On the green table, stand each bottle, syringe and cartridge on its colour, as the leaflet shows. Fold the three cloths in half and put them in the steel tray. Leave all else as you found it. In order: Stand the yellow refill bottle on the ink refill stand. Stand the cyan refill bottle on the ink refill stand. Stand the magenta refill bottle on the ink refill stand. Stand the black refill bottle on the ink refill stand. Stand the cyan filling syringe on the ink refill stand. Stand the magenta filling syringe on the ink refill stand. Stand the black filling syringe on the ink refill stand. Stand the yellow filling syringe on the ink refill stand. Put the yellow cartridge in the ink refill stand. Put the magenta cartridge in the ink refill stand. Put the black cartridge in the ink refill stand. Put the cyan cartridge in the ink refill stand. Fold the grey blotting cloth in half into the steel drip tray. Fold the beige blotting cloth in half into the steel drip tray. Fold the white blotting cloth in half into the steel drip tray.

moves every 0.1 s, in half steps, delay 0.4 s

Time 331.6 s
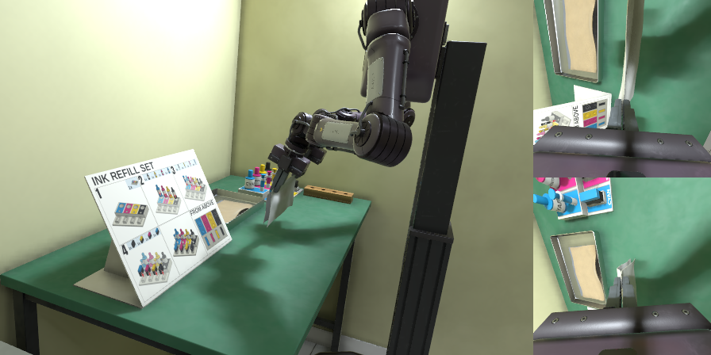C514 R534585591467593513587536466002e629528629 L515585541467593512587536466002e563528448

hold
hold
hold
hold
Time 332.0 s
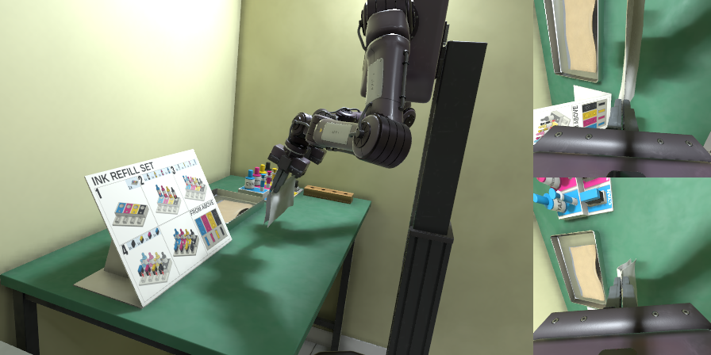C514 R533585590467593513587536466002e629528629 L514585540467593513587536466002e562528448

R496498502 L496498502
R489498509500500502500 L489498511500500502500
R478498521500500504500 L479496523500500504500
R467496530503500506500 L467496530503500506500
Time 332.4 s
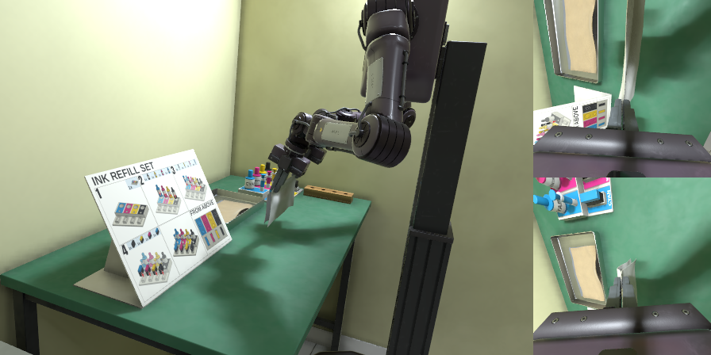C514 R533585591467593513587536466002e629528629 L514585541467593513587535466002e562528449

R458496539503500506500 L458496539503500506500
R453494544503500506500 L453496544503500506500
R451496542503500506500 L449494543503500508500
R448496539503500508500 L448496539503500508500
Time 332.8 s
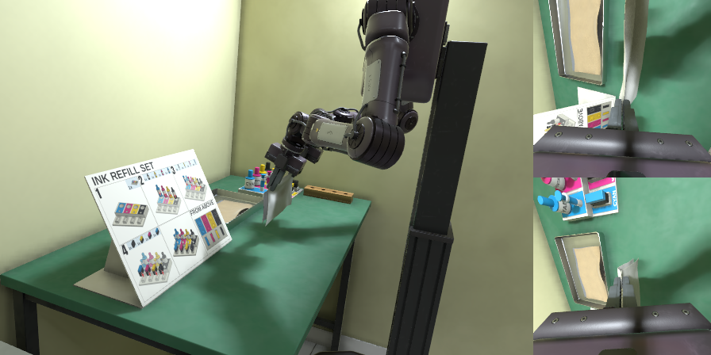C514 R528585595465593514586538466002e630530625 L509585545465593513586538467002e559531453

R446496535503500508500 L446498535503500506500
R443496531503500508500 L443498531503500506500
R441498529501500506500 L441496529503500506500
R441498527501500506500 L441496527503500506500
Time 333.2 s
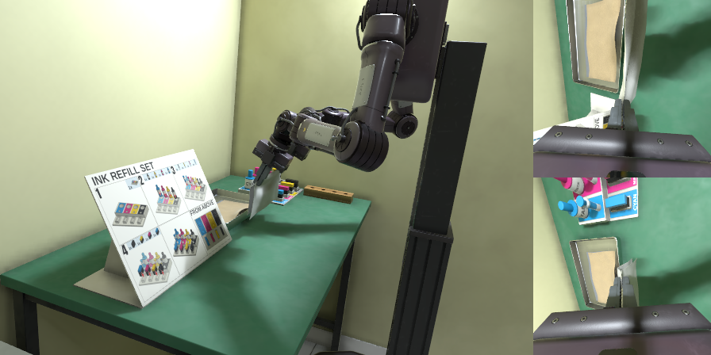C514 R517584604461591515585542467002e627534617 L498584555460591515584542467002e554535463

R439498526503500506500 L441498525503500506500e476502537
R439498526503500506500 L438500524503500506500e472500538
R440498523 L438500524502500504500
R440498523502500504500 L440498523502500504500
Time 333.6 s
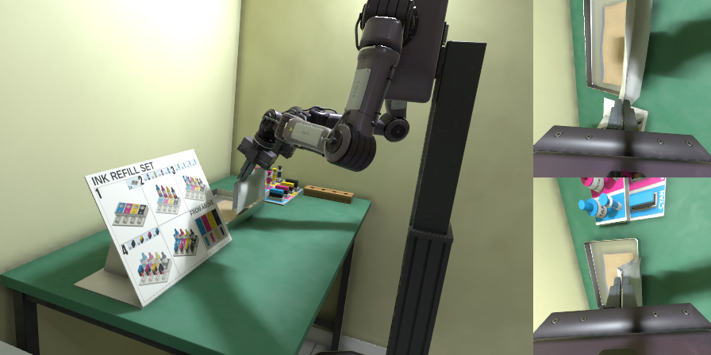C514 R504584611457589516583546468002e617537614 L484584562457589516583546468002e551537473

R440498523503500506500e443500495 L440498523501500506500
R440498521 L440498523
R440498521500500504500 L440498521502500504500
R440498523502500504500 L440498521
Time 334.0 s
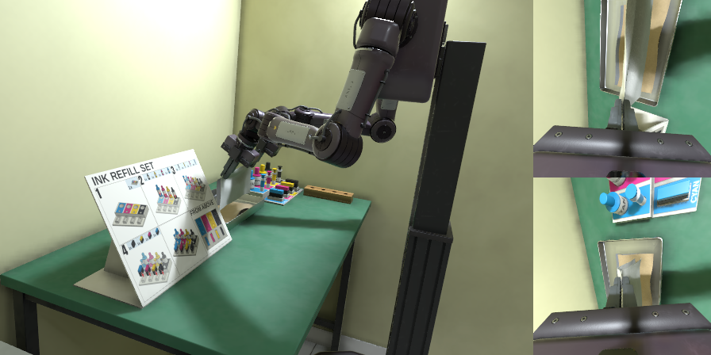C514 R489584617454587518581549469002e605538613 L470584567455587517581549469002e546537482

R448502520502500504500 L446500521502500504500
R456504518500500504500 L454504518
R467508512500500504500 L467510512500502504500e473484524
R477512509 L477512507e476486517
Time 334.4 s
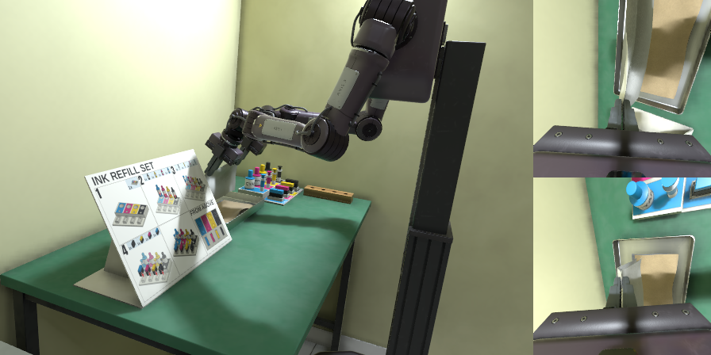C514 R475585622452586518580551469002e593537612 L456585573452586518580551469002e539535491

R484518504 L484516504
R488520503 L488520503
R492518503 L492520503
R492514503 L492514503
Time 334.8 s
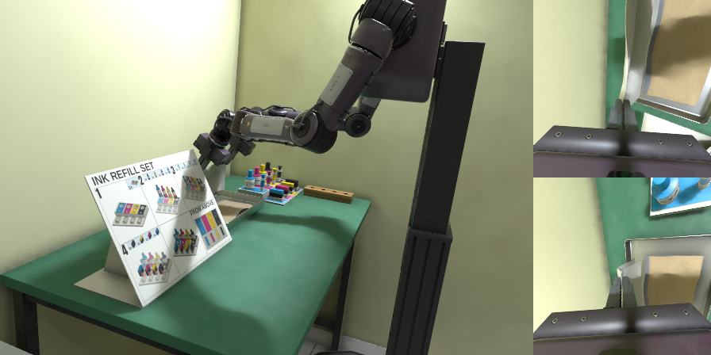C514 R467587626451585519579553469002e585534613 L448587576451585519579553469002e534532497

R496510502 L496510500
R500506500 L498506500
hold
hold
